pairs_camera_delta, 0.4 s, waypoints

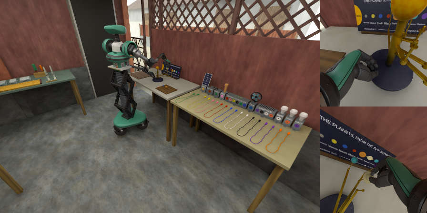R 119 -630 2263, -1 84 54, 90 -23 36, 0, tips 15 37 125, 16 56 125, 6 43 74, -10 40 66, -21 39 59. L -100 -469 2318, 50 82 27, -38 49 -79, 6, tips 15 -36 124, 24 -57 125, 6 -58 125, -10 -41 66, -22 -39 60. Base. Camera 1659, -1 -85 -53

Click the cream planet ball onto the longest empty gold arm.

R: position x=+0 y=+5 z=+3 rotation rx=-0.2 ry=+0.0 rz=+0.1 thumb thumb_x=+0 thumb_y=+0 thumb_z=+0 index index_x=+0 index_y=+1 index_z=+0 middle middle_x=+0 middle_y=+0 middle_z=+0 ring ring_x=+0 ring_y=+0 ring_z=+0 little little_x=-1 little_y=+0 little_z=+0 | L: position x=-3 y=+10 z=+8 rotation rx=-0.2 ry=-0.8 rz=+0.8 grip=+6 thumb thumb_x=+1 thumb_y=+0 thumb_z=+1 index index_x=+0 index_y=+0 index_z=+1 middle middle_x=-1 middle_y=-13 middle_z=+6 ring ring_x=+0 ring_y=+0 ring_z=+0 little little_x=+0 little_y=+0 little_z=+0 | base forward=+1 left=+0 turn_left=+0.0
